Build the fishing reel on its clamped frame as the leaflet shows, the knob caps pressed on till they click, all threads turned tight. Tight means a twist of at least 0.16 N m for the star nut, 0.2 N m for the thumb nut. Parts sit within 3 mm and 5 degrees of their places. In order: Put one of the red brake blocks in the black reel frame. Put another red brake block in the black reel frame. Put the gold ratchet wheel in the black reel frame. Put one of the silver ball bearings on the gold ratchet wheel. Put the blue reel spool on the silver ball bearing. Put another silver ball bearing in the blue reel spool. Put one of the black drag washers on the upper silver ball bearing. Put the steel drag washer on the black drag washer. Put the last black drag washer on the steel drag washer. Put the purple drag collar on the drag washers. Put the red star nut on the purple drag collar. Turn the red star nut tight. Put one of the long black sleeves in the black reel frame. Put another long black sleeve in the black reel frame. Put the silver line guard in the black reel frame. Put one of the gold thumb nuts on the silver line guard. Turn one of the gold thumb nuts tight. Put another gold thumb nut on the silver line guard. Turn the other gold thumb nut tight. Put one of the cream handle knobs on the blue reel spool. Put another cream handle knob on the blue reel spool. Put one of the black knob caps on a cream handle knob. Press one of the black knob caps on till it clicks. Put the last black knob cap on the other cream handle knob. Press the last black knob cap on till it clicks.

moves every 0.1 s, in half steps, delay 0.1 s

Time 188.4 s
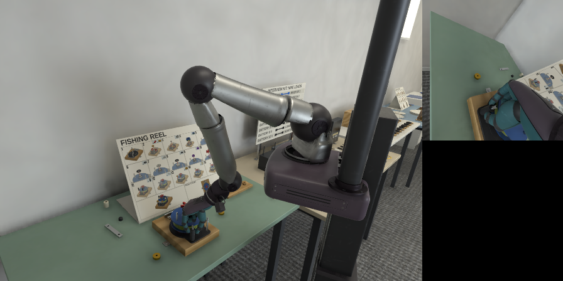C521 R493665456498600504400498505011t516529625i516564626m507545563r490543556l478542551e495533436

Rm500499507r500498506l501498505
R502496500t500497500i500503500m500500504r500500504l500499503
R502474500t500497500m499501504r500500504
R504446502m499500502r500500502l500500502
R510418512502502500500m500500502r500500502
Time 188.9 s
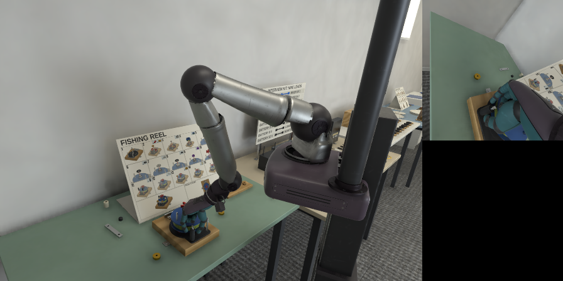C521 R493662455498600504400498505018t515524624i515570626m506544571r490541563l478539556e497529436

R520406528m500500502r500500502l501500502
R537418554504502500500m500500502
R551440583504502500500r500499501l500500502
R563466601504502498500m500500501l500500501e501488576
R567484607504504498500m500500501e491512586
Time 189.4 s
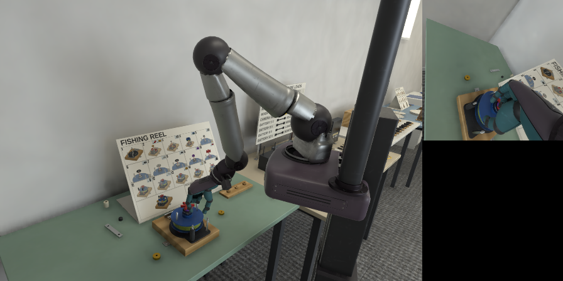C521 R498646464498600506400497506019t515524624i516571626m506544573r490541566l479539559e503514442

R569496609e485530594
R571504609504502500500
R571508611504502500500
R571510609506502498500
R569508609506504498500
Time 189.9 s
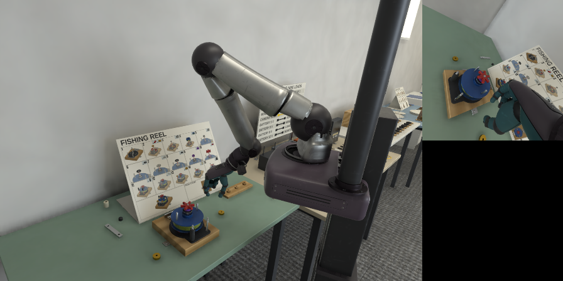C521 R515645490499600510400498508019t515524625i516571626m506544574r490540566l479539559e501522468

R571508609e513544598
R569508609504504500500e519544596
R569510609504502500500e521542592
R569508609506502500500e527540588
R569508609506502498500
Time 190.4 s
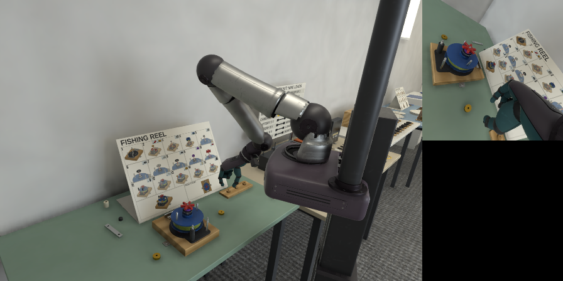C521 R528647512500599513401498510019t515524625i516571626m506544574r490540566l479539559e504530486

R569508609506504498500
R569508609
R569508609506504500500e545536575
R565510611
R555510613506504498500
